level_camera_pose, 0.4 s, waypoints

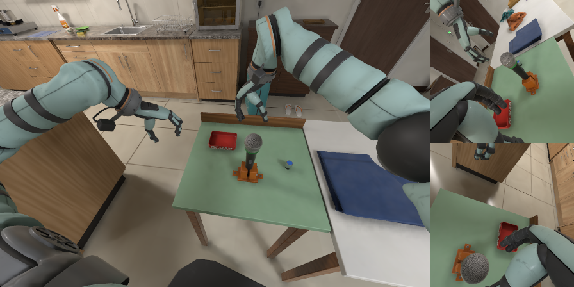R 92 294 373, 30 91 -29, -66 41 63, 74, tips 13 -4 104, 18 82 105, 3 83 105. L -153 311 330, 0 100 0, -91 0 -42, 48, tips 12 -9 104, 18 -69 105, 4 -70 105. Base. Camera 583, -4 73 68, 100 5 0
R523574343530591471434541563074t500500500i500500500m500500500 L462578332500600500409500458048t500500500i500500500m500500500 B500500500

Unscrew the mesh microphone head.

R522576343528591470439541568074m500501500
